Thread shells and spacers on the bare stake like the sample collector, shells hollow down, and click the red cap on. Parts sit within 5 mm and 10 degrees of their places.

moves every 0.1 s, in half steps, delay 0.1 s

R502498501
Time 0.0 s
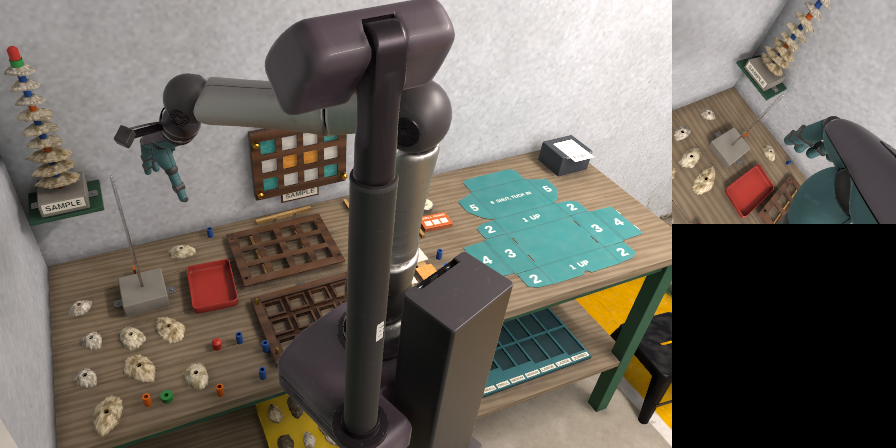C540 R423664474500600500433500574096t515488623i521606624m504606625r487607622l472604602e527601426

Rm500498500
Ri498500500m500481499r500489501l500498501
Ri496500500m500456485r500458494l502476507
R504500500i495500500m502445462r502437467l506446496
Rm502458456r503449447l507439468
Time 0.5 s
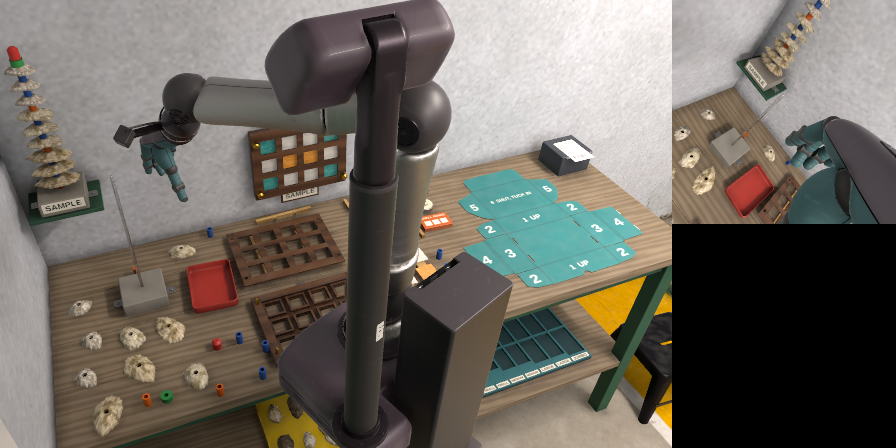C540 R423664474500600500433500574081t515488623i517606624m504562610r488563614l474578609e527601426

Ri498500500m502482468r502476456l505461455
Rr501496479l501489465
Rm500499494l500501483
Rt500501500i500499500m500500496r500501495
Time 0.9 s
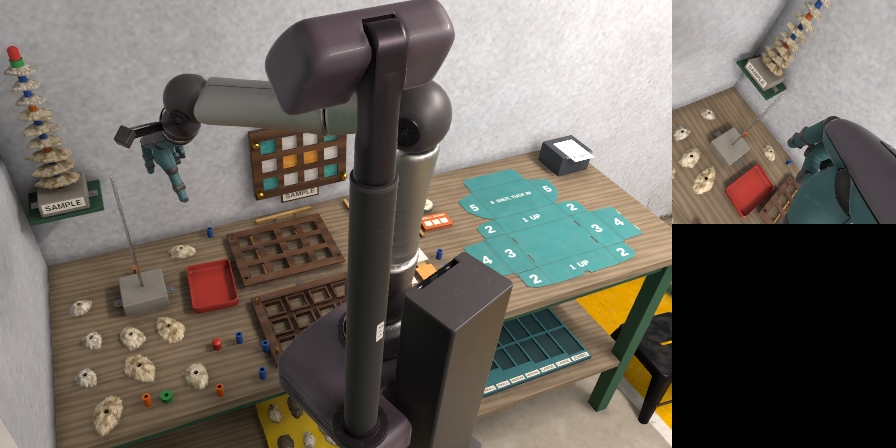C540 R423664474500600500433500574072t515488623i516605624m506544577r490539570l478539563e527601426

R499498502t500511501i500489501l501500497
R493498505t500514501i500488501
R487522507499498502500t500515501i500485501r500500499
R484562510498496504500t500513500i500486500
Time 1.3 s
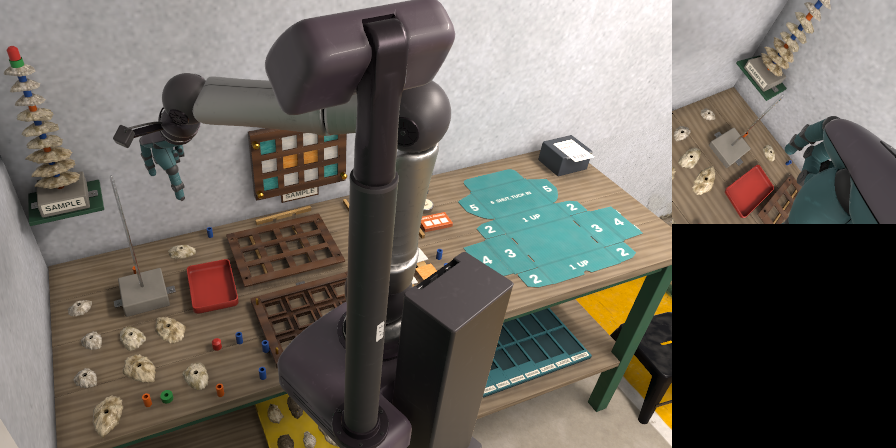C540 R422665475500600500433500574052t515501624i516592625m506544575r490540566l479539560e526601427

R486602506495492506500t500513500i500487500
R489628504492490507500t500513500i500488500
R495640497491488509500t500512500i500488500
R502644492491488509500t500510500i500489500
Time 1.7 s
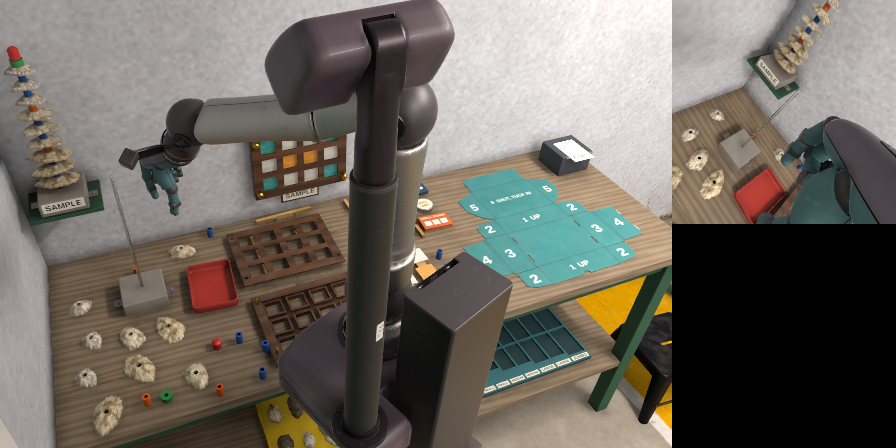C540 R420682475497600497429500571028t515517624i516576625m506544575r490540566l479539560e521601429

R505646485491486509500t500508500i499495500
R510646480491486509500t500502500i499497500
R514644476491486509500t500503500
R518644473491488509500t500502499i500495499m500500499l500500499
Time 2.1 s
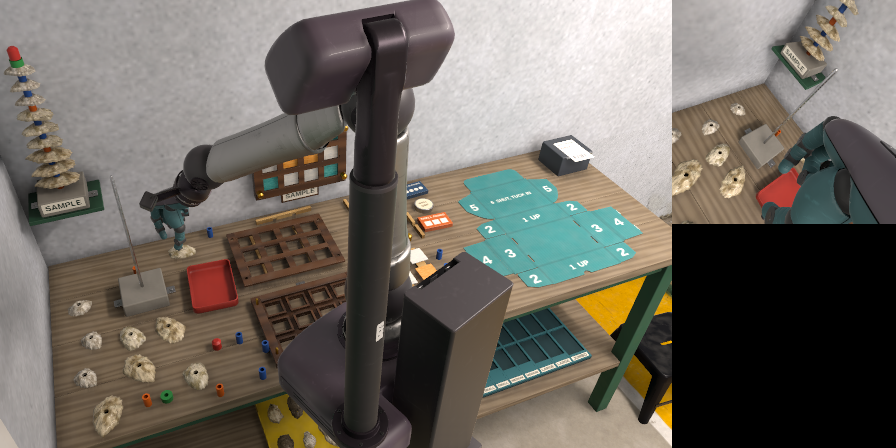C540 R420704473493599492424500565019t515523624i515570625m506544574r490540566l479539560e513601434

R522642469491488509500t500508498i501490498m500500497r500500498l500500498
R527640464491486509500t500503500i500497500m500500499r500500499l500500499
R529638459489486508500t500505499i500495499m500500499r500500498l500500499
R532636458489486508500t500496501i499505501m500500502r500500501l500500501
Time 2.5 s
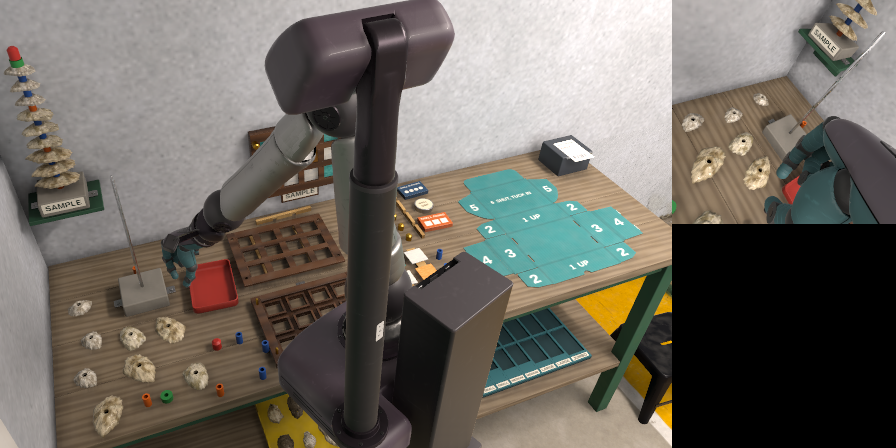C540 R423726468490599486420500560011t515528624i515564625m506544572r490540565l479539559e498604438

R536634455489488508500
R539632453492488507500t500496501
R543630450492488507500
R546628447492486507500i500501500
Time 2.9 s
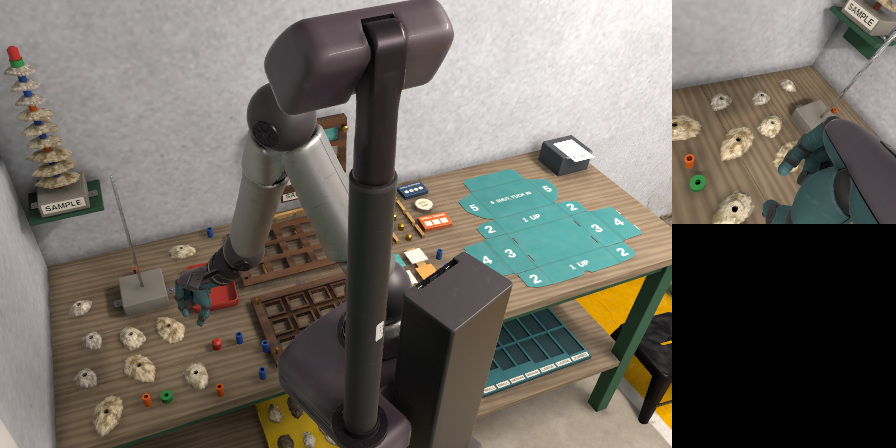C540 R428747460488597480416500554016t515525624i515568625m506544574r490540566l478539560e476613440

R548626448490486506500
R548620448490488506500
R544608453490490506500
R536590460
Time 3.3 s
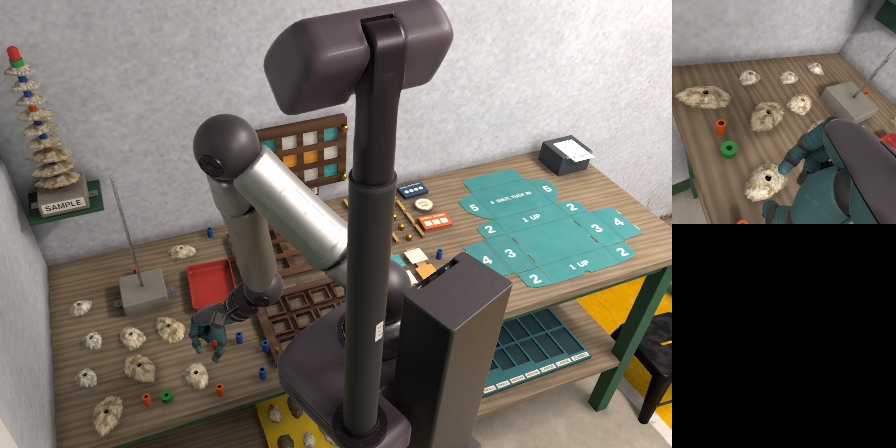C540 R435766452486596474413500549016t515525624i515568625m506544574r490540566l478539560e456631446

R526570470e431594508
R518552482
R512536490
R506520496
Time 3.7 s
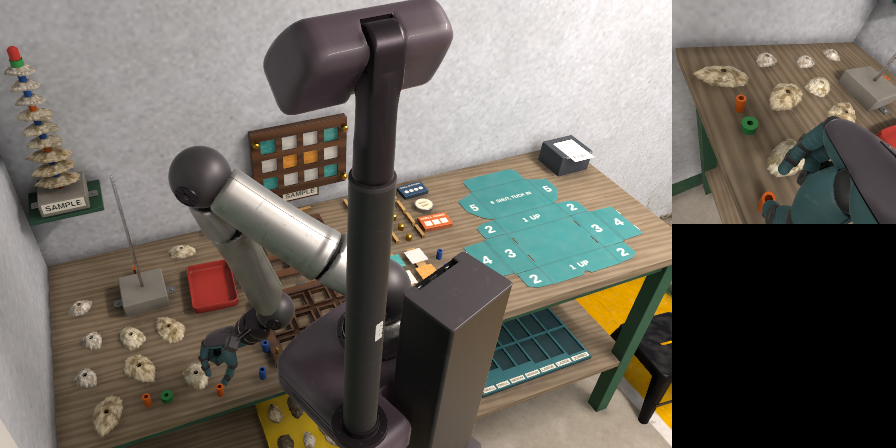C540 R438776448485595473412500547016t515525624i515568625m506544574r490540566l478539560e446644447

hold
R503502499
hold
hold
hold
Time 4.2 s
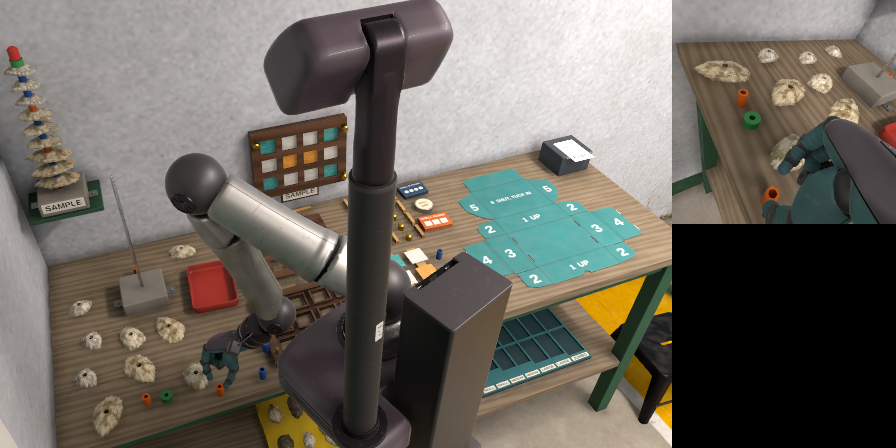C540 R438777448485595473412500547016t515525624i515568625m506544574r490540566l478539560e445646447

hold
hold
R504498500
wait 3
R502500501
R502516501
R502532501t500501500
R503540499t500506499i500495499m500500499r500500499l500500499
R503538499t500501500i500501500m500499500r500500501l501500500
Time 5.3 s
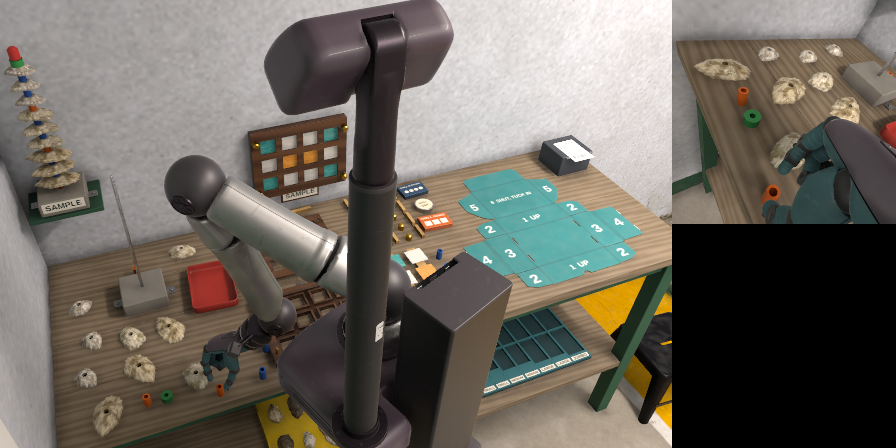C540 R438779448485595473412500547016t515525624i515568625m506544574r490540566l478539560e443650448

Rt500504499i500496499m500500499r500500499
Rt500498501i500501501m500500501r500500501
R504504500
Rt500503501i500497501
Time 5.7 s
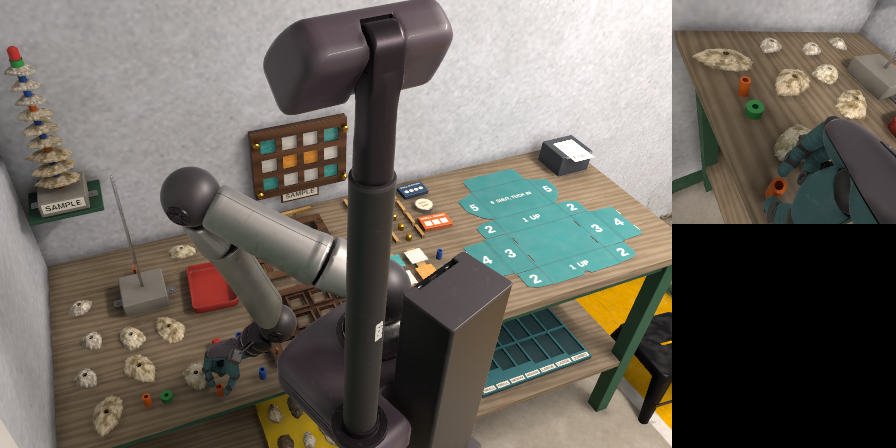C540 R438783448485595473412500547013t515527624i515567625m506543574r490540566l479539559e442654449

Rt500506500i500494500
Rt500507500i500493500
Rt500506500i501493500
Rt500505500i501493500
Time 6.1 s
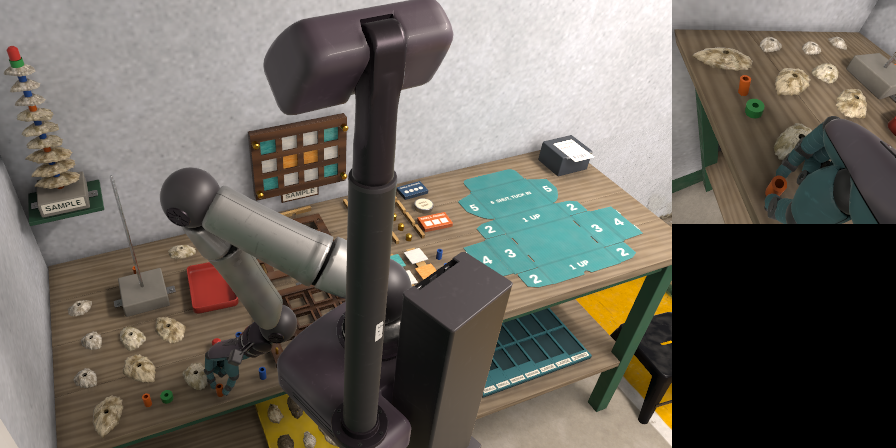C540 R438784448485595473412500547005t515532625i515561626m506543575r490540566l479539560e442654449

Rt500504498i501495498m500500499r500500499
Rt500509496i501491496m500500497r500500498l500500498
Rt501515494i502486494r500500497
Rt502515495m500500497r500500497l500500497
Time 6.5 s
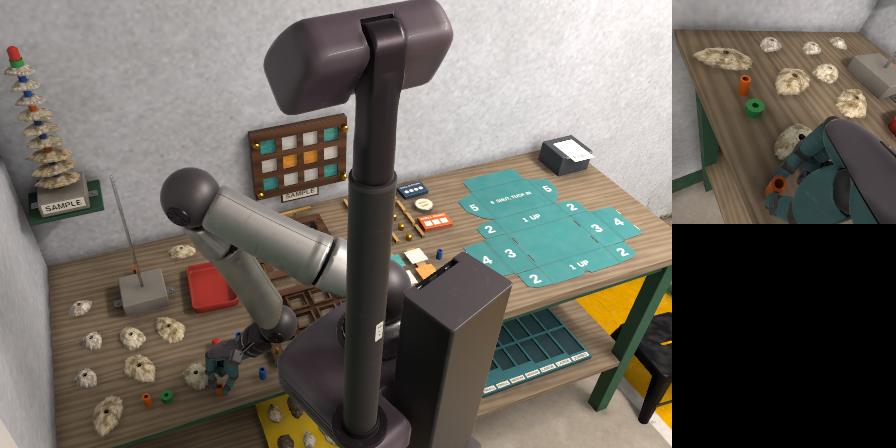C540 R438784448485595473412500547003t514533624i516559625m506544573r490540565l479539559e442654449

Rm500500497r500500497
Rt503514496m500500497r500500497l501501498
Rt503510497i502491497m500500497r500500497l501501498
Rt503506499i501495499m500500497r500500497l500501498
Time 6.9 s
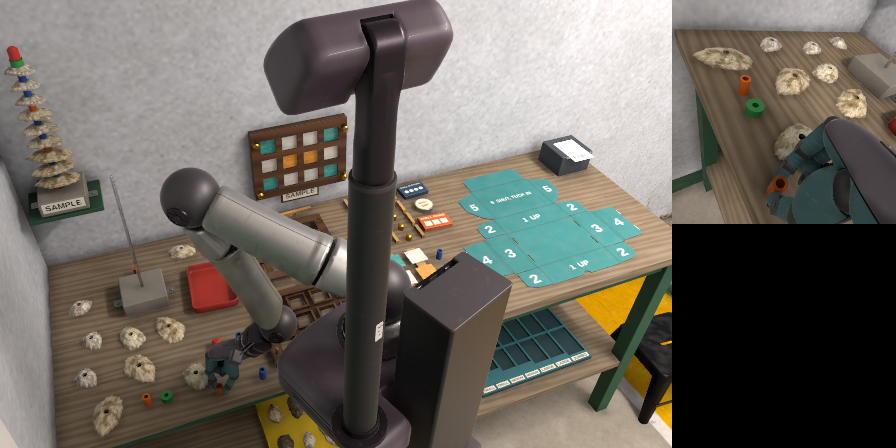C540 R438784448485595473412500547002t514534624i516559625m506544569r490540561l479540556e442654449

Rm500500497l500500498
Ri500494498m500500497r500501498l500500498
R502496501l500501498
R498478504
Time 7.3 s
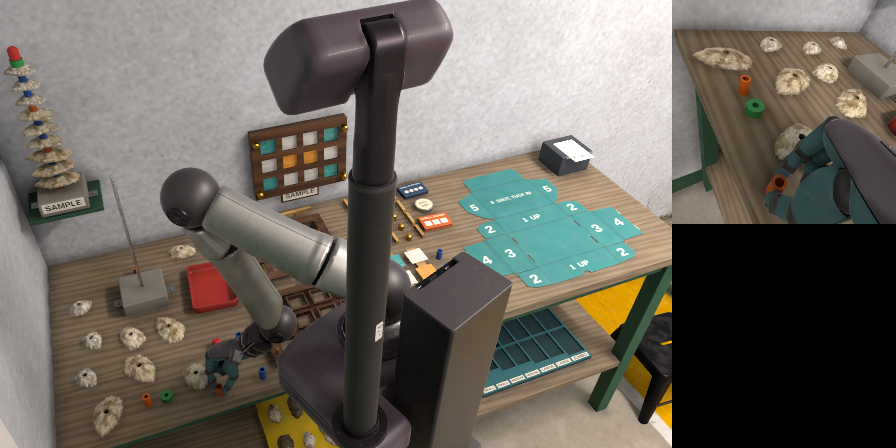C540 R438784448485595473412500547003t516534624i516560626m506544566r490540559l479540553e442654449

R494456508500502500500t500506498r499502499
R482426518500508500500
R469402531500514500500e572378480
R454388547500520500500
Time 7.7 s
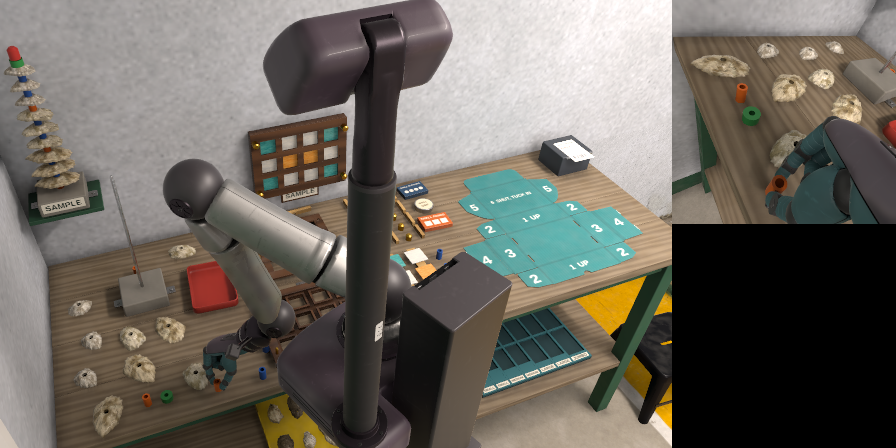C540 R436777449485595473413500549003t515533624i516559625m506544565r490542558l478541552e448642448

R445382557500522500500
R438382565500522500500
R437384573500522500500
R438386576500522500500
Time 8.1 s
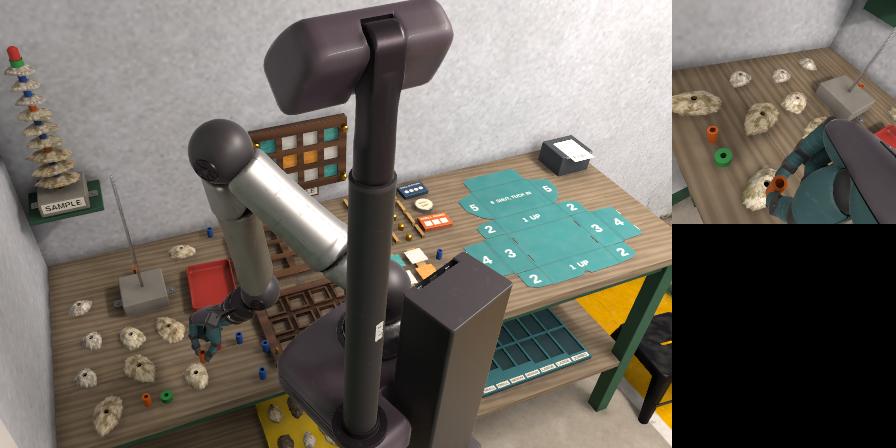C540 R428760458482595475419500558003t515533624i516559625m506544565r490542558l478541552e464623446

R438388579500524500500
R438388581502524501500
R438388583502524501500
R442388585502522501500
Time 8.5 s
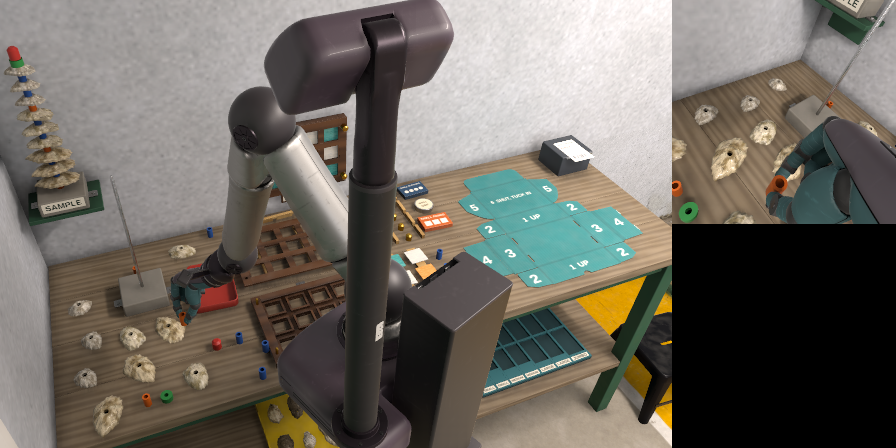C540 R417743470479595477427500568003t515533624i516559625m506544565r490542558l478541552e479612445

R444388586500522500500
R447388588500522500500
R447388588500524500500
R449388589502524501500
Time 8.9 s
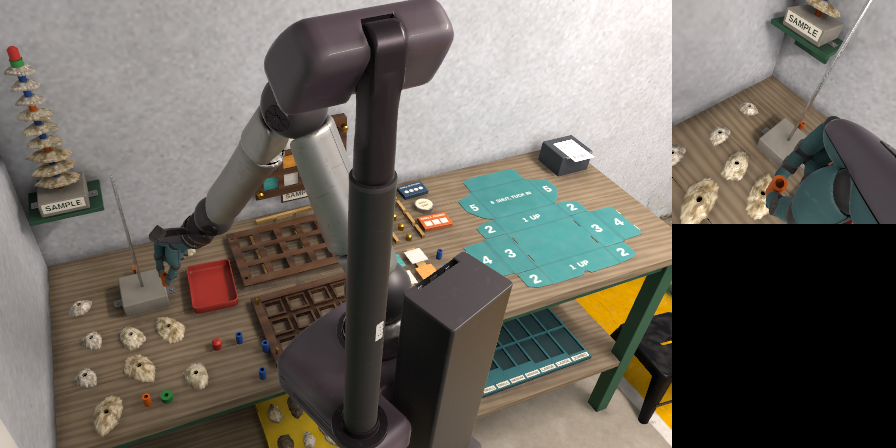C540 R408726483477595480435500576003t515533624i516559625m506544565r490542558l478541552e490608449

R451388590501524503500
R453386590501522503500
R455386591499522502500e515502528
R456388592500522500500e506506528
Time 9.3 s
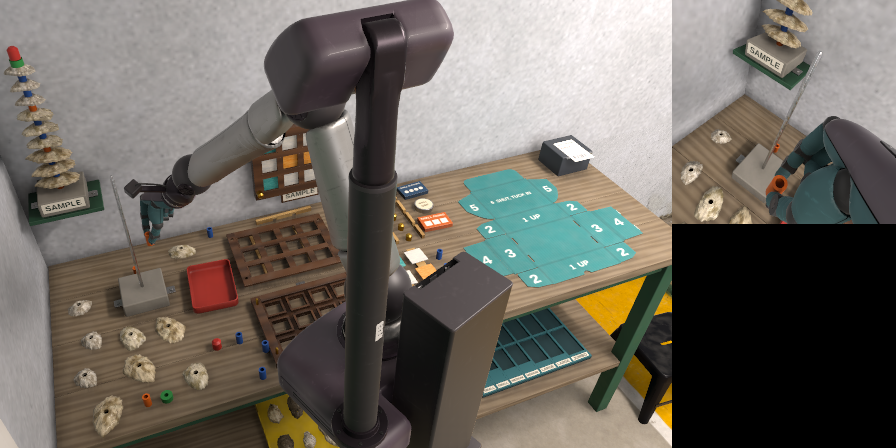C540 R400709497474595483445500583003t515533624i516559625m506544565r490542558l478541552e494608452

R458390593500522500500
R461392592500522500500
R464398589500522500500
R471414580500518500500
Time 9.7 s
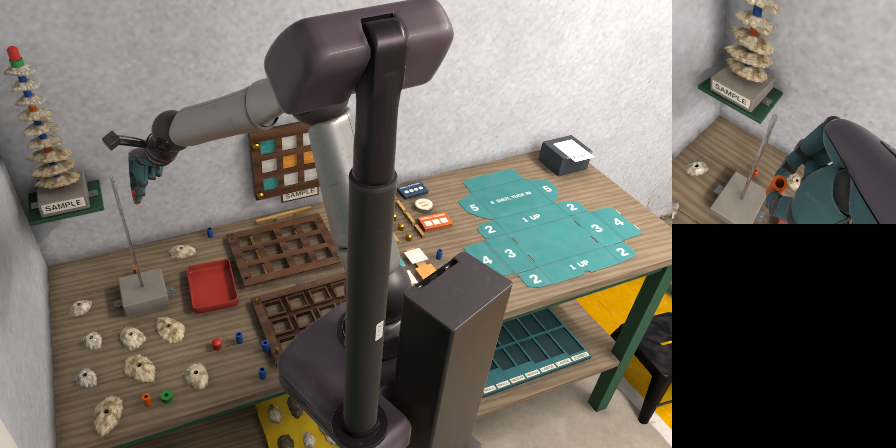C540 R393693512472595486455500589003t515533624i516559625m506544565r490542558l478541552e493609456

R478432567502514501500
R486460551502510501500
R491482536t502507498l500500501
R496496522
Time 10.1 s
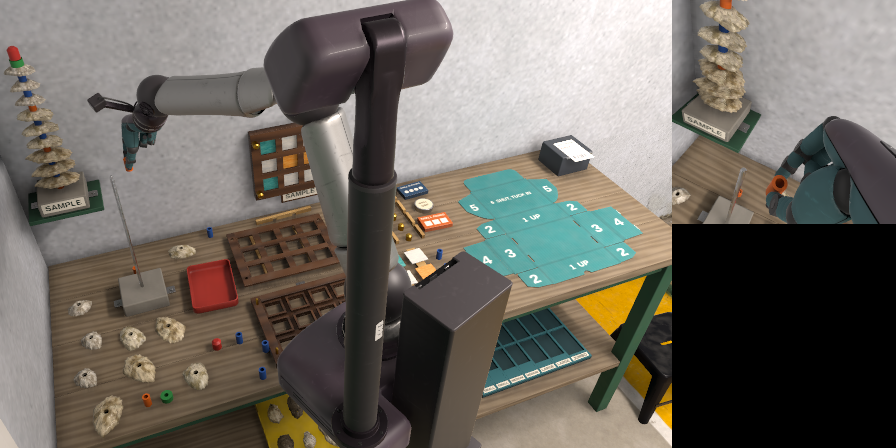C540 R389683522472595489462500592003t515533624i516559625m506544565r490542558l478541552e490611459

hold
hold
hold
hold
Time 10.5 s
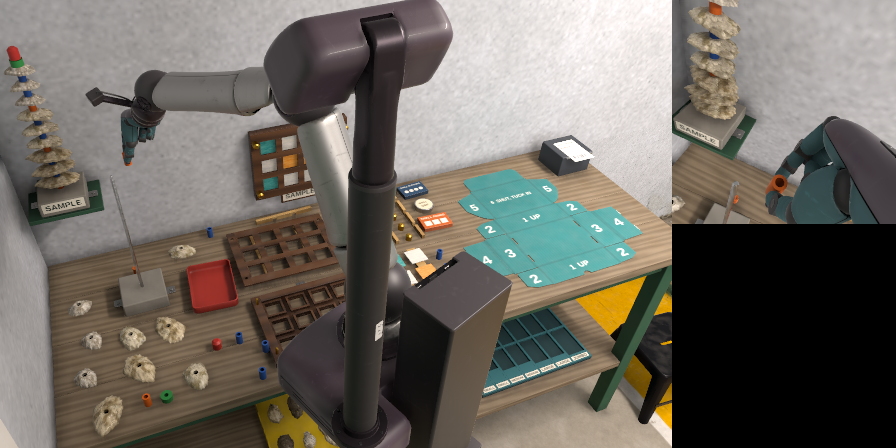C540 R388683524471595489463500593003t516534624i516560625m506544565r490542558l478541553e489612460

R483502489
R463506479
R449510472
R448512474
R462512481
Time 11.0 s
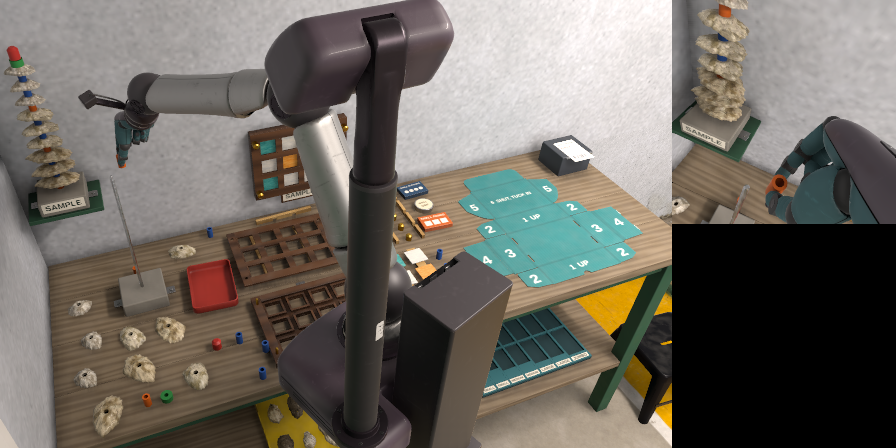C540 R383684522471595489463500593003t516534624i516560625m506544565r490542558l478541553e485614460

R479514488
hold
hold
hold
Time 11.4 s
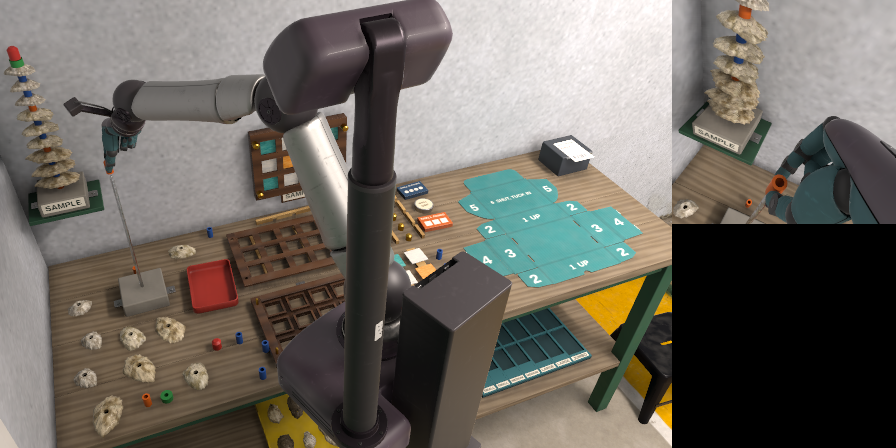C540 R379686520471595489463499593003t516534624i516560625m506544565r490542558l478541553e482615460

hold
hold
R504502502
R504506502
R504510502
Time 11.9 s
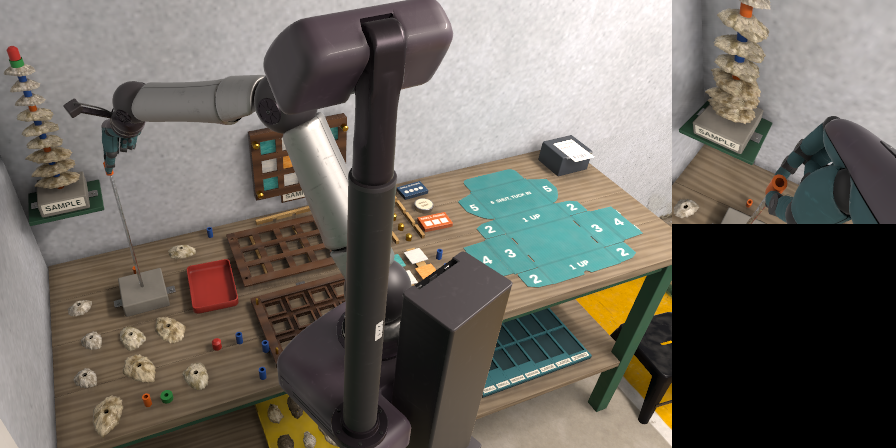C540 R379686520471595489463499593003t516534624i516560625m506544565r490542558l478541553e482615460

R504512500
R503512499
R503510499
Rt500506498
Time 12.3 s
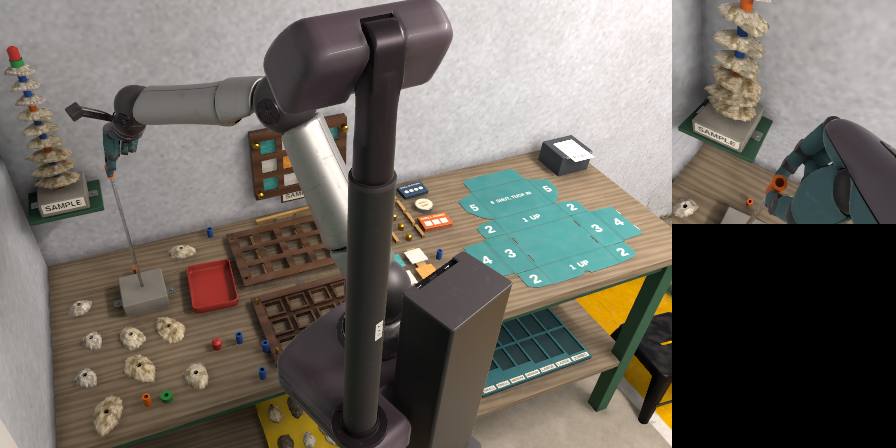C540 R379689520471595489463499593003t516534624i516560625m506544565r490542558l478541553e482616460

hold
hold
hold
hold
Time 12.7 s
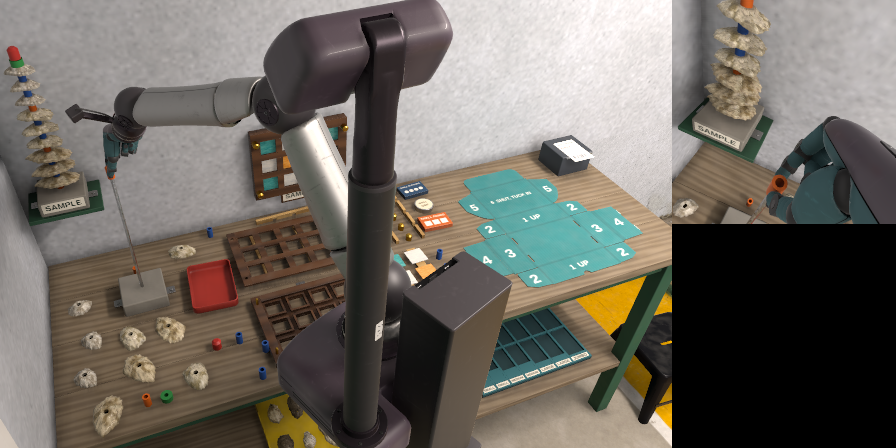C540 R379689520471595489463499593003t515534624i516560625m506544565r490542558l478541553e482616460

hold
R505498498
hold
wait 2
R504540500
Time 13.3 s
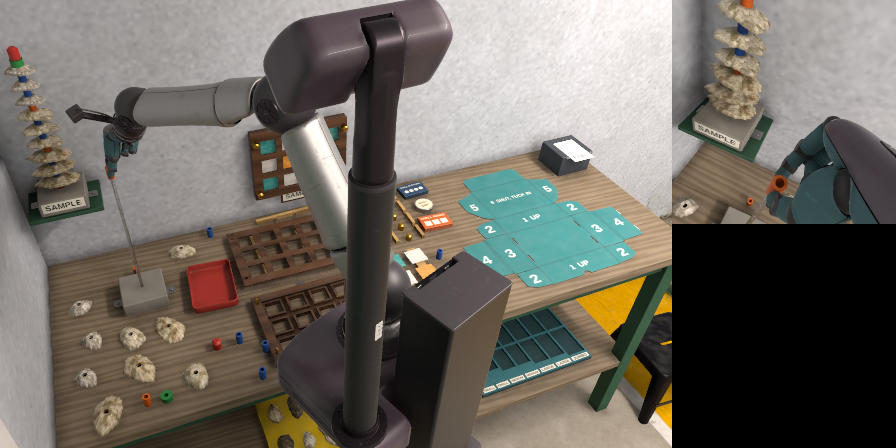C540 R379689520471595489463499593003t515534624i516560625m506544565r490542558l478541553e482616460

R504584500
R504624500498500499500
R503638499t502507499i502491498l501500499
R504642497i502491497m500501499r500500499
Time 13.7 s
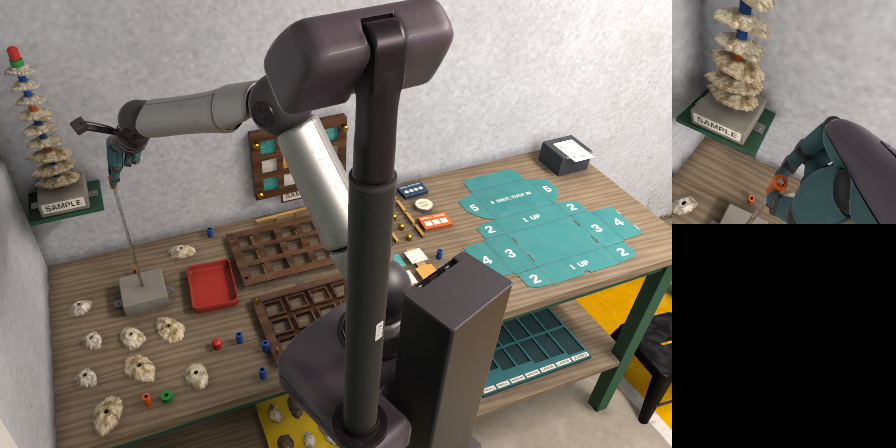C540 R379701520472595489463500593003t515534624i516560625m506544565r490542558l478541553e477619462

R505642498t502508498i502490497m500501498
R505642498t502509497r500501499l500500499
R505644498t501511497i501488496r500501499
R503644499t501512496i501487495m500500499
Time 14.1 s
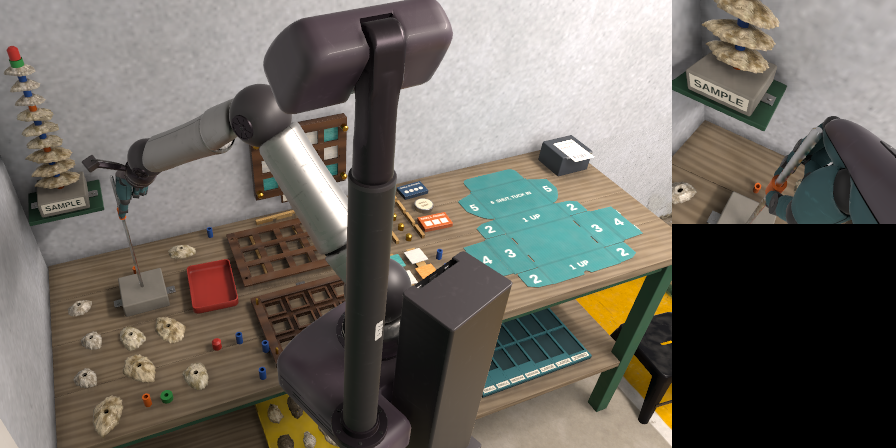C540 R379723520472595488463500593003t516534624i516560626m507545563r490543557l478542552e468626462

R503644499t502513496i502485495
R503644499
R503642499
R504642497i502486495r500500499
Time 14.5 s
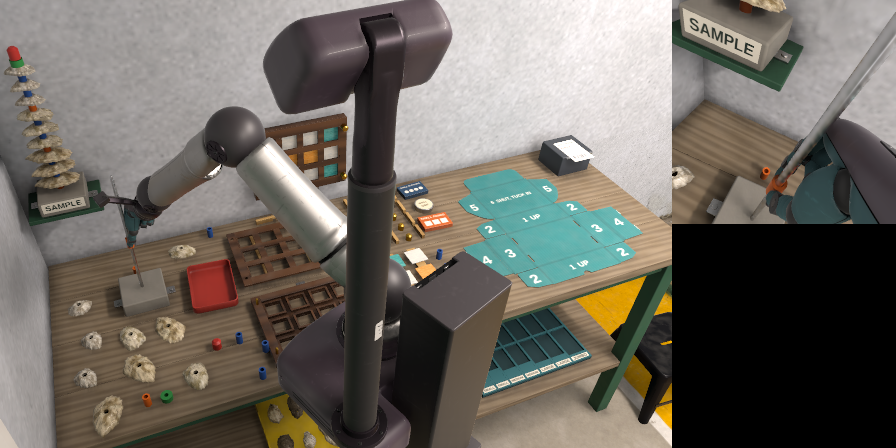C540 R379745520472595488463500593003t516535624i516559626m507545563r490543556l478541551e456638462

R504640497
R503622499
R503598499
R503568499
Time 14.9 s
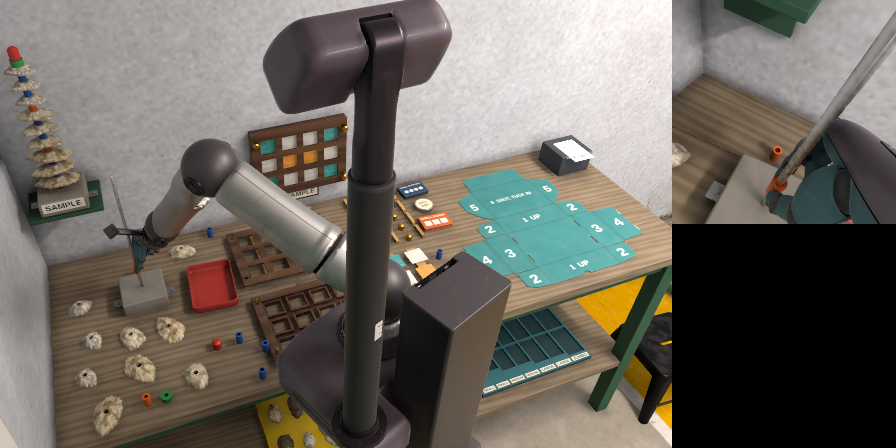C540 R379766520472595488463500593003t516535624i516559626m507545563r490543556l478541551e446652460

R503542499
R503522499
hold
hold
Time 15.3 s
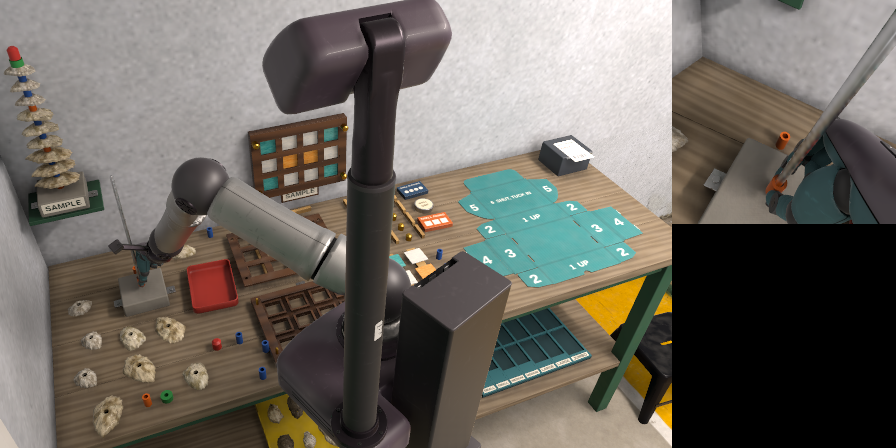C540 R379773520472595488463500593003t516535624i516559626m507545563r490543556l478541551e444656459

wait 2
Rt501511497i502488496
Rt500499501i500503501m500500502r500500501
Rt500478503i499523503m500498504r500499502l500500501
Rt498461500i498534501m500500506r500499504l501498502
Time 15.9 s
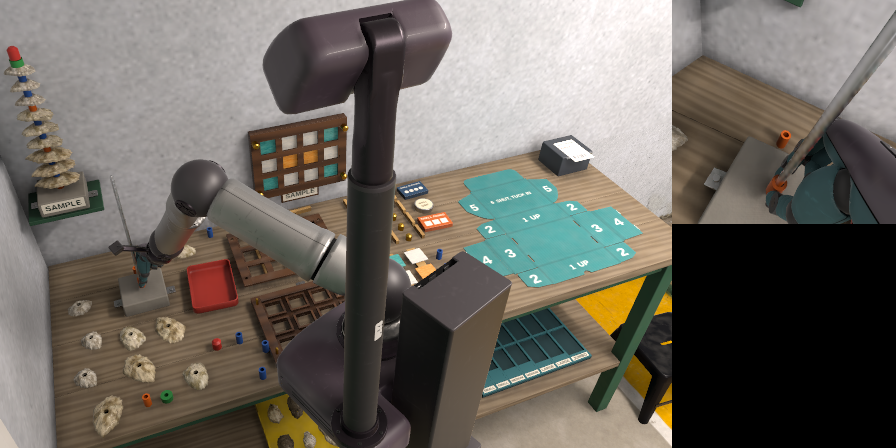C540 R379773520472595488463500593010t516530626i515565627m507544565r490543557l478541551e444657459

Rt500461499i499533499m500500506r500498507l500499504
Ri501526495m500500506r500499505l501498507
Rt500486497m500500505
Rm500499504r500500502
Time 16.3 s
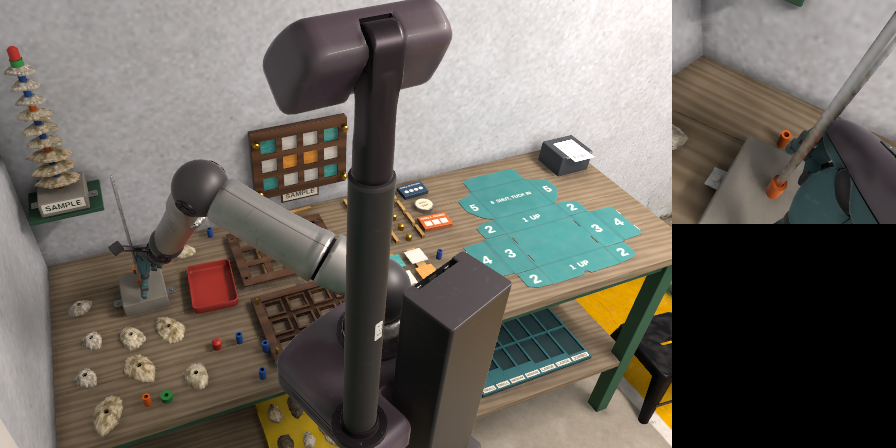C540 R379773520472595488463500593066t515491624i515601625m507544572r490541563l479539558e444657459

Rt500496499r500500502
Rr500500502l500500501
R512492499499502502500
R527482500499506502500r500499501
R539474493499518502500
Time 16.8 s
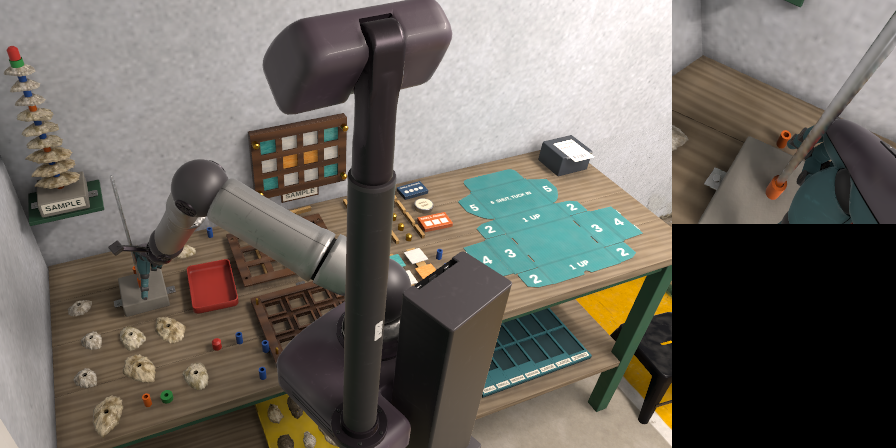C540 R379773520471595488463500593071t515488623i515604624m507543574r490541565l479539560e444656459

R546466483500530500500
R546468467500542500500
R543470454502548501500
R539478444501552503500t500512501i500488501
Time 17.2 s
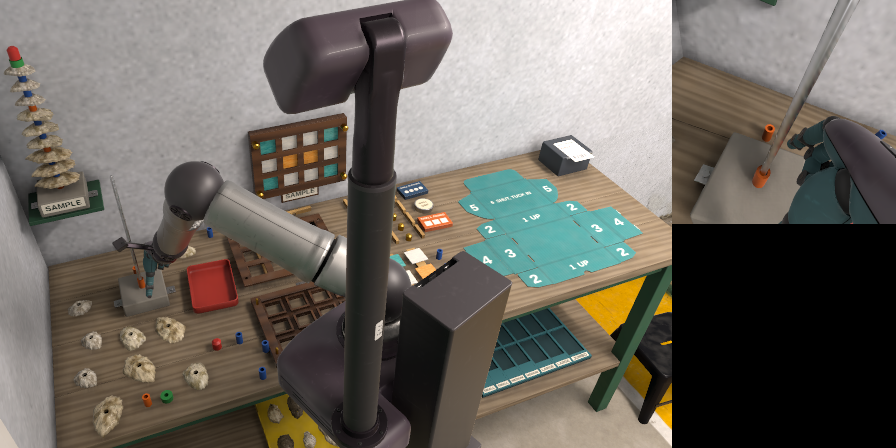C540 R386769517470595493478500598071t515488623i515604624m507543574r490540566l479539560e441653445

R538488441501554503500
R537498438501554503500t500513500i500488499e486530370
R535508439501554503500t500510496i500490490
R533516438501552503500t500507495i500494493
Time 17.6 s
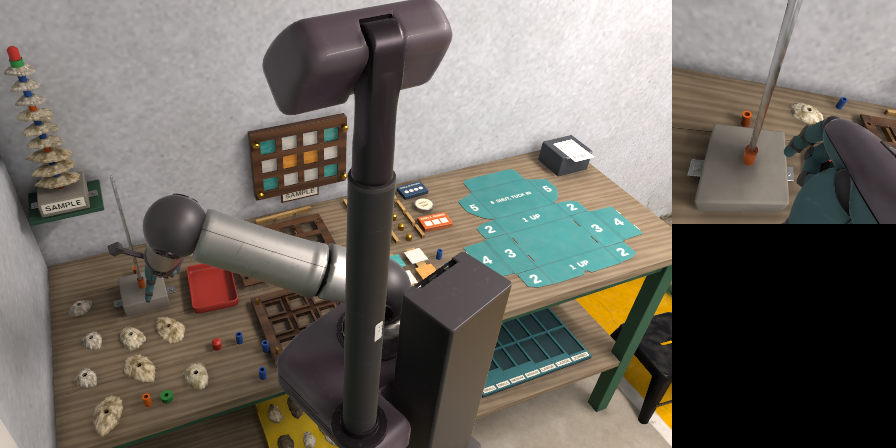C540 R391767509468595502506500600050t515501624i515590625m507543574r490540566l479539560e439656424

R534524441502552501500t500505494i500496493
R532530444500552500500t500503495
R530536448502552501500t500503499i500498500
R529542452501552503500t500501497i499500499
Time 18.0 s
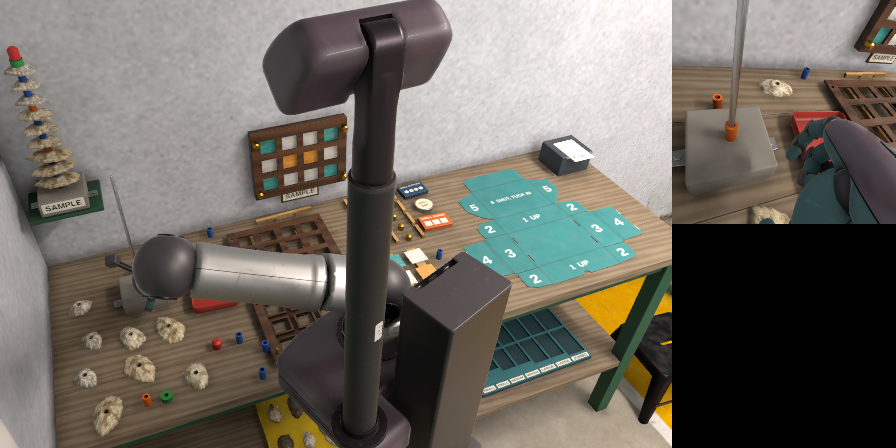C540 R396771500469594511533500594040t515509617i516583616m507543574r490540566l479539560e438664411

R525546459501550503500
R521546466500544500500i500501499
R515542479500532500500
R512534486500520500500
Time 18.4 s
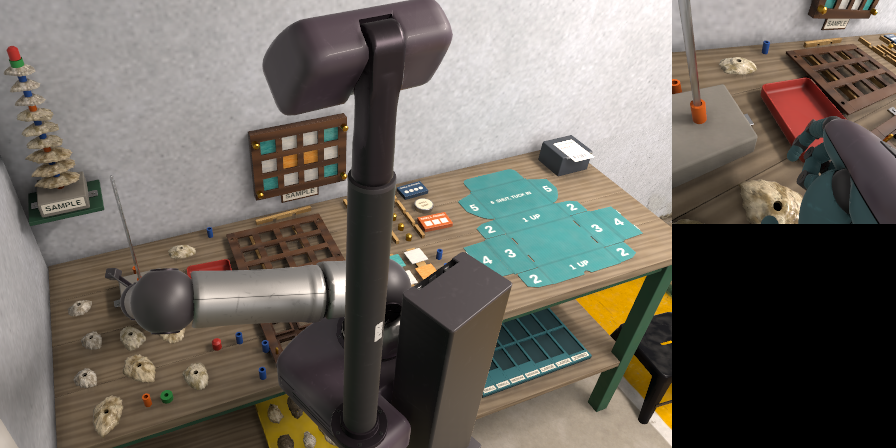C540 R399778494472594519556500583039t515510615i515583616m507543574r490540566l479539560e438672405

hold
hold
hold
hold
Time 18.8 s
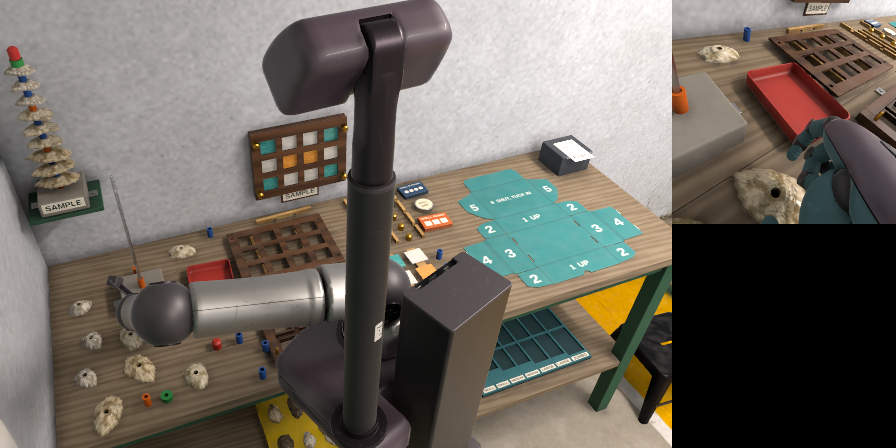C540 R400781493473594521561500579039t515510615i515584616m507543574r490540566l479539560e437675404

hold
hold
hold
R501498503
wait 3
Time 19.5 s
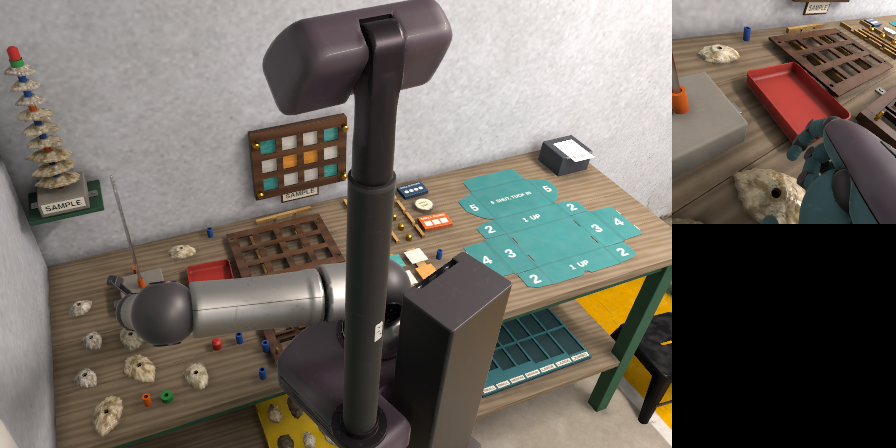C540 R400781493473594521561500579039t515510615i515584616m507543574r490540566l479539560e437675405

hold
R503520499497498501500
R504538497496496503500
R504544497496496504500
R503536499t500502498i500499499
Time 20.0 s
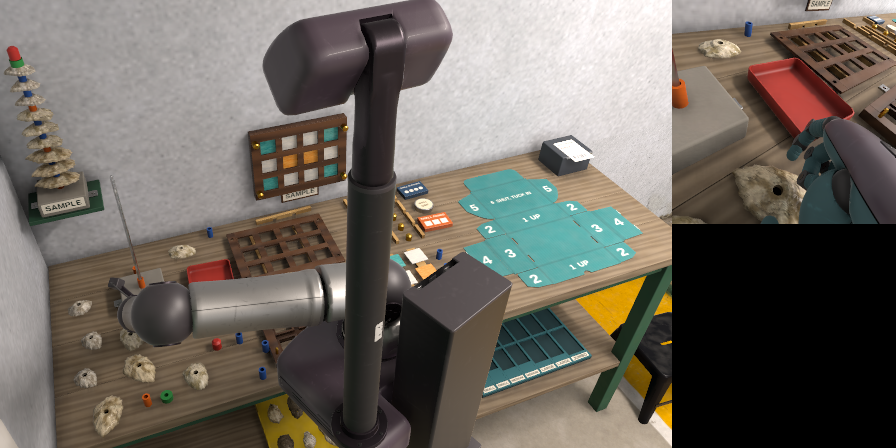C540 R400786493472594520560501580039t515510615i515584616m507543574r490540566l479539560e436677406

R503524499t500504500i500496500m500500499l500500499
R502516501t500502497i500497495m500501500l501500500
R501512503t500502500i500498500
R499510502t500505499i500495499m500500498r500501498l500501498
